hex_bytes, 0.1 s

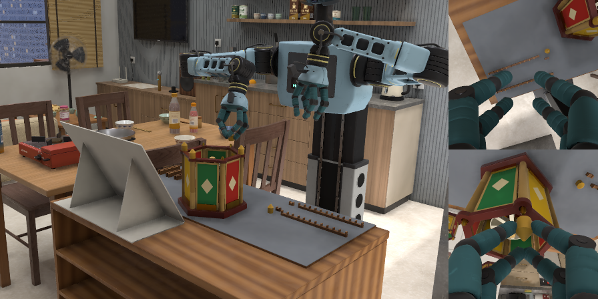R 21 359 1556, -17 91 -39, 92 0 -40, 13, tips 18 -13 130, 19 16 131, -19 6 131, -19 -5 131. L 236 257 1387, -16 98 -8, -45 0 89, 24, tips 19 20 131, 19 -20 131, -19 -20 131, -19 20 131. Base. Camera 590, 0 25 97, 100 -2 0

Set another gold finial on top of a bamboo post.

81080381D800800800FFF800800800800800800800800800800800800800800800800800800C9F800800800800800800800800800800800800800800800
